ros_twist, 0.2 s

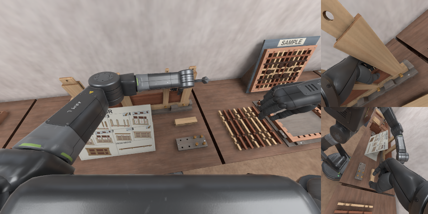R 234 -350 369, 0 0 -100, 7 100 0, 11, tips 15 29 124, 15 65 125, 6 44 74, -10 40 66, -21 39 59. L 527 -113 179, 4 1 -100, -100 -7 -4, 9, tips 15 -33 125, 22 -57 125, 4 -56 125, -12 -55 121, -27 -54 109. Base. Head 0 55. Camera 63 -2 672, 57 0 -82, 0 -100 0

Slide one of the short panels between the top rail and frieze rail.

right_twist: {linear: {x: 0.000, y: 0.000, z: 0.000}, angular: {x: 0.00, y: 0.00, z: 0.00}}
right_gripper: {position: 0.011}
right_thumb: {thumb_x: 0.000, thumb_y: 0.000, thumb_z: 0.000}
right_index: {index_x: 0.000, index_y: 0.000, index_z: 0.000}
right_middle: {middle_x: 0.000, middle_y: 0.000, middle_z: 0.000}
right_ring: {ring_x: 0.000, ring_y: 0.000, ring_z: 0.000}
right_little: {little_x: 0.000, little_y: 0.000, little_z: 0.000}
left_twist: {linear: {x: 0.000, y: 0.000, z: 0.000}, angular: {x: 0.00, y: 0.00, z: 0.00}}
left_gripper: {position: 0.022}
left_thumb: {thumb_x: 0.000, thumb_y: 0.038, thumb_z: -0.005}
left_index: {index_x: 0.000, index_y: -0.045, index_z: 0.000}
left_middle: {middle_x: 0.000, middle_y: -0.044, middle_z: 0.000}
left_ring: {ring_x: 0.000, ring_y: -0.044, ring_z: 0.000}
left_little: {little_x: -0.010, little_y: -0.049, little_z: 0.000}
cmd_vel: {linear: {x: 0.000, y: 0.000}, angular: {z: 0.00}}
head: {pan: 0.00, tilt: 0.00}
